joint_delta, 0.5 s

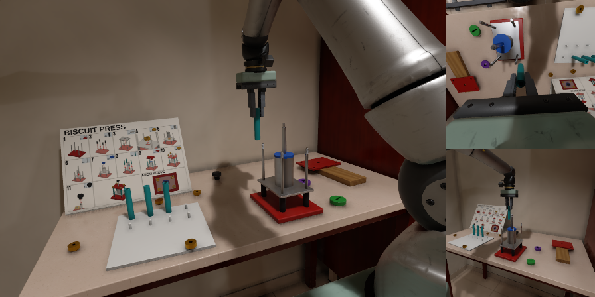R joints -21 31 -37 81 19 74 -18, 597 -42 293, 0 0 -100, 0 100 0, 17. Torso joints 517. Base. Camera -114 316 387, 92 -31 -24, -34 -94 -6

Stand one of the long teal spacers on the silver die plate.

R513501499512502489497483 B500500500
